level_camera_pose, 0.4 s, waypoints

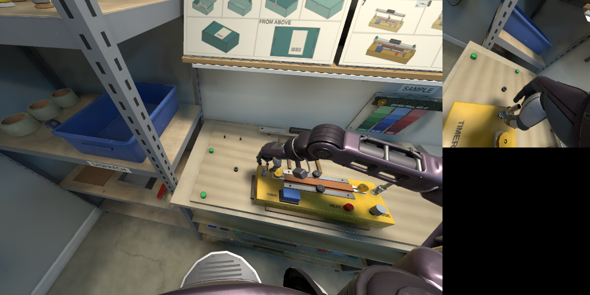R 149 414 280, 0 100 0, -75 0 66, 17, tips 13 19 105, 12 60 106, 5 37 64, -8 34 55, -19 34 48. Base. Camera 546, 0 75 66, 100 0 0
R537604320500600500425500566017t500500500i500500500m500500500r500500500l500500500 B500500500

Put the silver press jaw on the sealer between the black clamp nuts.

R537600320500600500425500566017i500499500m500500499l501499502
